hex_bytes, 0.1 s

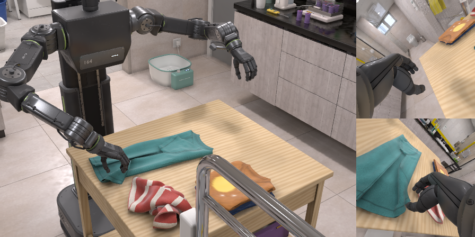R -215 900 1225, 3 100 1, 96 -3 29, 33, tips 12 16 104, 17 62 106, 4 62 105, -11 62 103, -23 64 92. L 253 754 1623, 14 97 -22, -53 26 81, 40, tips 12 -13 104, 18 -66 105, 3 -66 105, -10 -66 102, -23 -68 92. Base. Camera 1776, 0 50 87, 100 1 0

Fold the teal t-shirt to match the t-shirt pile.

7F47FD86B80180780E98C800800800800800800800800800800800800800800800800800800800800800813800800800800800800800800800800800800800800800800800800
